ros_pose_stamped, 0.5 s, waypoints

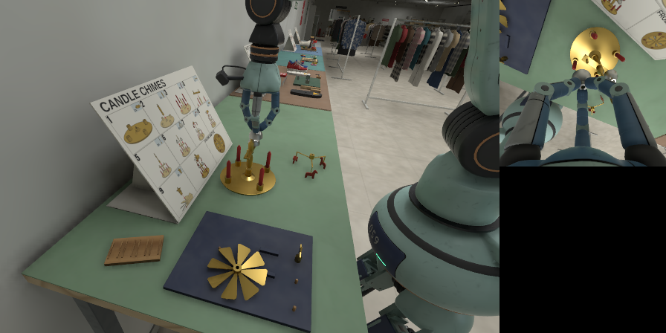R 399 -150 192, -1 -1 -100, -19 -98 1, 8, tips 0 -12 146, 10 6 146, -10 5 145. Base. Camera 440 390 423, -5 -84 -55, -100 1 8
pose: {position: {x: 0.3990, y: -0.1498, z: 0.1920}, orientation: {x: 0.995, y: -0.096, z: -0.003, w: 0.003}}
gripper: {position: 0.0078}
thumb: {thumb_x: 0.0000, thumb_y: -0.0120, thumb_z: 0.1456}
index: {index_x: 0.0104, index_y: 0.0062, index_z: 0.1458}
middle: {middle_x: -0.0103, middle_y: 0.0051, middle_z: 0.1453}
base: {forward: 0.0000, left: 0.0000, turn_left: 0.000}

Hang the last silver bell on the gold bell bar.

pose: {position: {x: 0.4083, y: -0.1589, z: 0.1599}, orientation: {x: 0.997, y: -0.080, z: -0.004, w: 0.007}}
gripper: {position: 0.0000}
thumb: {thumb_x: 0.0000, thumb_y: -0.0070, thumb_z: 0.1436}
index: {index_x: 0.0045, index_y: 0.0012, index_z: 0.1418}
middle: {middle_x: -0.0033, middle_y: 0.0031, middle_z: 0.1423}
base: {forward: -0.0001, left: -0.0001, turn_left: 0.000}
